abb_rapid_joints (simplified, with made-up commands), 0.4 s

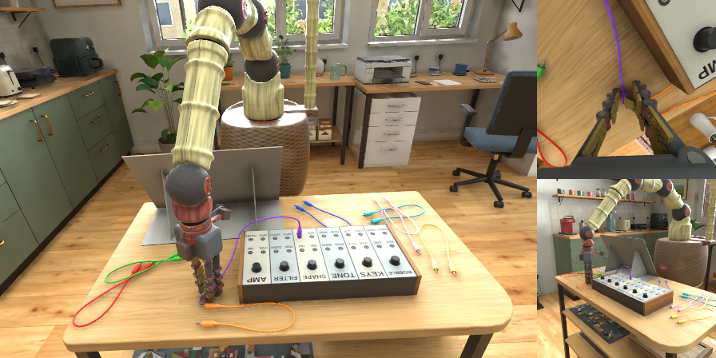R joints 13 47 26 67 0 40 23, 706 -152 22, 0 0 -100, 58 81 0, 23. Torso joints 246. Base. Camera 1210 -8 576, -88 1 -48, 3 100 -4
MoveAbsJ [12.8,47.1,26.3,66.5,0.0,39.8,22.6], v10, fine, tool0;
g_MoveTo 23.3;
Set_torso [245.6];
Set_base [0.0,0.0,0.0];

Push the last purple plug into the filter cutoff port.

MoveAbsJ [12.8,46.8,26.7,67.2,0.1,39.6,22.7], v20, fine, tool0;
g_MoveTo 22.4;
Set_base [0.0,0.1,0.0];
